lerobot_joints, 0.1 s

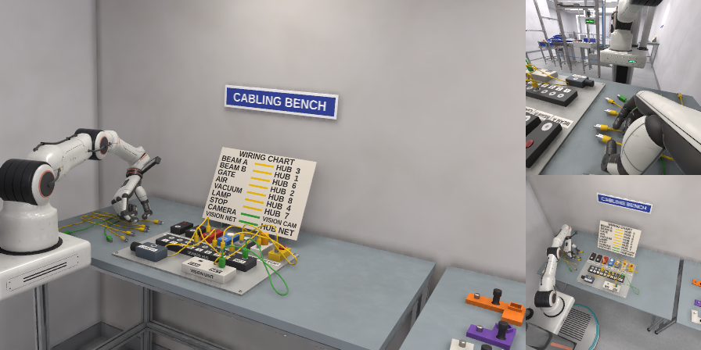R joints -21 76 36 -129 -150 93, 626 115 27, -1 -51 -86, -100 1 1, 12, tips 24 43 155, 25 91 156, 9 62 105, -14 57 94, -30 55 85. Torso joints 573. Base. Camera -794 -1199 671, 85 47 -22, 50 -87 6
{"j1.pos": -20.5, "j2.pos": 76.0, "j3.pos": 36.3, "j4.pos": -128.6, "j5.pos": -150.0, "j6.pos": 93.0, "grip.pos": 9, "thumb_x.pos": 24.1, "thumb_y.pos": 43.0, "thumb_z.pos": 154.6, "index_x.pos": 24.8, "index_y.pos": 90.8, "index_z.pos": 156.4, "middle_x.pos": 9.0, "middle_y.pos": 61.6, "middle_z.pos": 105.4, "ring_x.pos": -13.9, "ring_y.pos": 57.0, "ring_z.pos": 94.2, "little_x.pos": -30.5, "little_y.pos": 55.5, "little_z.pos": 85.0, "t1.pos": 572.6, "forward.pos": 0.0, "left.pos": 0.0, "turn_left.pos": 0.0}

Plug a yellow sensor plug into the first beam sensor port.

{"j1.pos": -20.4, "j2.pos": 75.8, "j3.pos": 36.7, "j4.pos": -129.3, "j5.pos": -149.2, "j6.pos": 92.3, "grip.pos": 9, "thumb_x.pos": 24.0, "thumb_y.pos": 42.9, "thumb_z.pos": 154.6, "index_x.pos": 24.7, "index_y.pos": 91.0, "index_z.pos": 156.5, "middle_x.pos": 9.0, "middle_y.pos": 62.4, "middle_z.pos": 105.5, "ring_x.pos": -14.0, "ring_y.pos": 56.8, "ring_z.pos": 94.6, "little_x.pos": -29.9, "little_y.pos": 55.5, "little_z.pos": 85.4, "t1.pos": 572.6, "forward.pos": 0.0, "left.pos": 0.0, "turn_left.pos": 0.0}
